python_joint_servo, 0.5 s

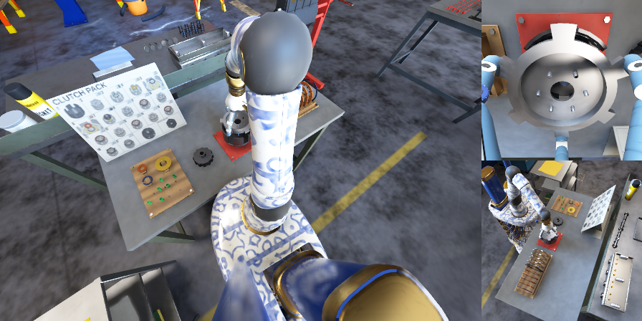R joints 6 14 -8 114 3 52 -83, 446 -91 141, 1 0 -100, 39 92 1, 142, tips 0 -83 145, 73 42 145, -70 40 146. Torso joints 532. Base. Camera -3 122 688, 42 -21 -88, -45 -89 0
arm.servo_j([0.110, 0.243, -0.141, 1.987, 0.049, 0.905, -1.449])
arm.gripper.move(0.142)
arm.move_thumb(0.000, -0.083, 0.145)
arm.move_index(0.073, 0.042, 0.145)
arm.move_middle(-0.070, 0.040, 0.146)
torso.move(0.532)
base.move(0.000, 0.000, 0.000)

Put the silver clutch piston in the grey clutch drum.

arm.servo_j([0.114, 0.242, -0.138, 1.998, 0.051, 0.904, -1.461])
arm.gripper.move(0.134)
arm.move_thumb(0.001, -0.059, 0.151)
arm.move_index(0.043, 0.022, 0.152)
arm.move_middle(-0.043, 0.024, 0.152)
